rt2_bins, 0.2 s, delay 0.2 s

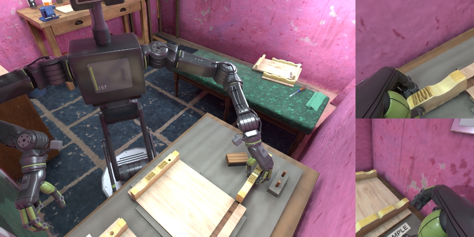R 563 -242 178, 41 30 -86, 84 -50 23, 56, tips 15 11 124, 23 82 125, 7 82 126, -10 40 66, -22 39 60. L 603 439 70, 15 -20 -97, -88 -47 -4, 20, tips 15 -27 124, 22 -62 126, 4 -62 126, -12 -61 121, -28 -60 109. Base. Camera 910 17 797, -68 24 -69, 32 95 1

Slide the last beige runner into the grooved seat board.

0 128 128 128 128 128 128 106 128 128 128 128 128 128 128 128 128 128 128 128 128 128 128 131 124 127 128 128 128 242 128 128 128 128 128 128 128 129 128 128 128 128 128 128 128 128 128 128
